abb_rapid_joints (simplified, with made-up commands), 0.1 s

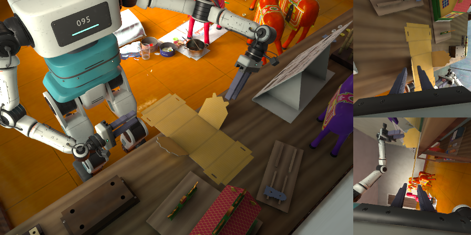R joints -3 21 -33 85 -64 65 -22, 279 51 -2, -6 100 0, 3 1 -100, 36. L joints 60 53 -45 61 -82 95 7, 536 361 129, 3 -55 -84, 6 -84 55, 36. Torso joints 339. Base. Camera 998 -308 951, -49 41 -77, 64 77 0
T_ROB_R: MoveAbsJ [-3.0,21.0,-33.1,85.4,-64.2,64.9,-22.0], v10, fine, tool0;
T_ROB_R: g_MoveTo 35.7;
T_ROB_L: MoveAbsJ [59.6,52.6,-45.1,60.7,-82.3,94.8,6.8], v10, fine, tool0;
T_ROB_L: g_MoveTo 35.8;
Set_torso [338.8];
Set_base [0.0,0.0,0.0];

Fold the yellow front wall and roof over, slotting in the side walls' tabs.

T_ROB_R: MoveAbsJ [-2.5,20.7,-33.7,85.7,-64.5,64.1,-20.3], v30, fine, tool0;
T_ROB_L: MoveAbsJ [58.3,52.8,-44.9,61.7,-82.1,93.4,6.8], v60, fine, tool0;
Set_base [-0.2,0.0,0.0];
